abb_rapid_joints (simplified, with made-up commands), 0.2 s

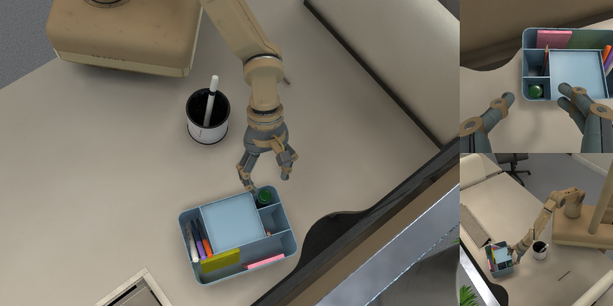R joints -55 54 75 143 -32 -19, 402 365 149, 54 20 -82, 46 -89 8, 51, tips 0 -33 122, 10 32 124, -10 32 123. Torso joints 449. Camera 651 285 958, -34 0 -94, -13 99 5
MoveAbsJ [-55.2,54.5,75.2,143.4,-31.9,-19.1], v10, fine, tool0;
g_MoveTo 50.7;
Set_thumb [0.0,-33.2,122.1];
Set_index [9.7,32.0,123.6];
Set_middle [-9.7,31.8,123.5];
Set_torso [449.3];

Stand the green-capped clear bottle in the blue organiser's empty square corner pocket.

MoveAbsJ [-57.5,46.0,85.0,141.1,-32.5,-14.5], v200, fine, tool0;
g_MoveTo 69.3;
Set_thumb [0.0,-42.4,122.5];
Set_index [9.7,41.2,123.5];
Set_middle [-9.7,41.4,123.4];
